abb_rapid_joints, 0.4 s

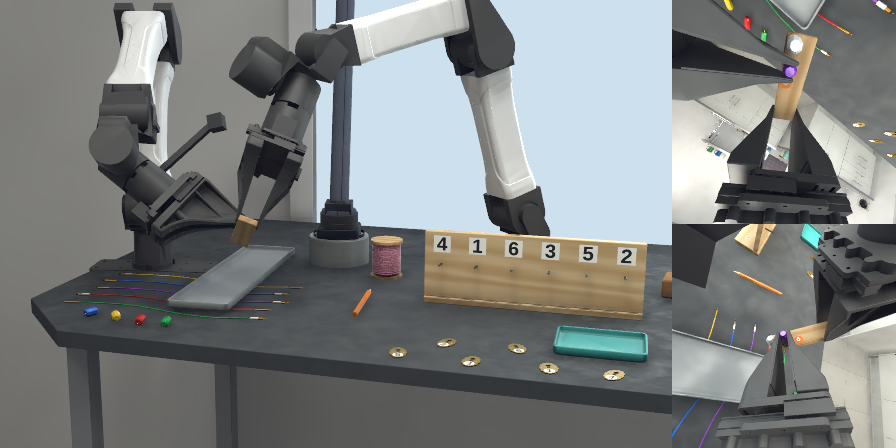R joints 6 -18 143 29 39 80, 271 -116 127, 19 80 -57, 81 20 55, 10. L joints 59 17 88 42 113 65, 324 -91 140, 59 -25 -76, -9 93 -37, 25. Camera 1566 139 398, -97 -9 -21, -9 100 0
T_ROB_R: MoveAbsJ [6.4,-18.4,143.4,28.9,39.4,80.0], vmax, fine, tool0;
T_ROB_R: g_MoveTo 10.0;
T_ROB_L: MoveAbsJ [59.5,16.8,87.7,41.5,112.7,64.6], vmax, fine, tool0;
T_ROB_L: g_MoveTo 25.0;

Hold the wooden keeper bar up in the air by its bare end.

T_ROB_R: MoveAbsJ [6.3,-18.6,143.7,28.7,39.2,80.4], vmax, fine, tool0;
T_ROB_R: g_MoveTo 25.0;
T_ROB_L: MoveAbsJ [59.5,16.8,87.7,41.5,112.6,64.6], vmax, fine, tool0;
T_ROB_L: g_MoveTo 15.0;
